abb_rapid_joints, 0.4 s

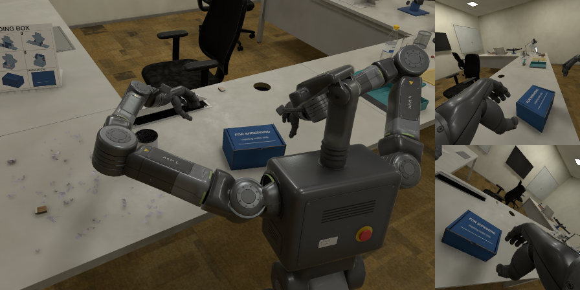R joints 140 28 -103 136 75 -90 116, 405 -79 231, 21 -3 -98, 97 -15 21, 55, tips 15 12 124, 21 82 126, 4 82 125, -12 83 122, -28 84 109. L joints 133 60 -127 87 -12 49 143, 544 225 250, -15 -63 -76, -77 56 -31, 47, tips 15 -16 124, 21 -78 125, 4 -78 125, -12 -78 122, -28 -81 109. Torso joints 179. Base. Camera -522 505 963, 74 -27 -61, -29 -95 6
T_ROB_R: MoveAbsJ [140.2,28.3,-102.8,136.5,75.1,-90.3,115.8], vmax, fine, tool0;
T_ROB_R: g_MoveTo 55.3;
T_ROB_R: Set_thumb [14.8,11.7,124.1];
T_ROB_R: Set_index [21.1,81.8,125.7];
T_ROB_R: Set_middle [3.9,82.2,125.1];
T_ROB_R: Set_ring [-12.3,82.6,121.6];
T_ROB_R: Set_little [-27.8,83.9,109.5];
T_ROB_L: MoveAbsJ [133.1,60.5,-127.0,86.9,-11.7,48.9,143.3], vmax, fine, tool0;
T_ROB_L: g_MoveTo 47.0;
T_ROB_L: Set_thumb [15.2,-15.9,124.2];
T_ROB_L: Set_index [21.1,-78.2,125.4];
T_ROB_L: Set_middle [4.0,-77.6,125.0];
T_ROB_L: Set_ring [-12.3,-78.2,121.6];
T_ROB_L: Set_little [-27.7,-80.7,109.4];
Set_torso [178.7];
Set_base [0.0,0.0,0.0];

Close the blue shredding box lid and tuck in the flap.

Stop;
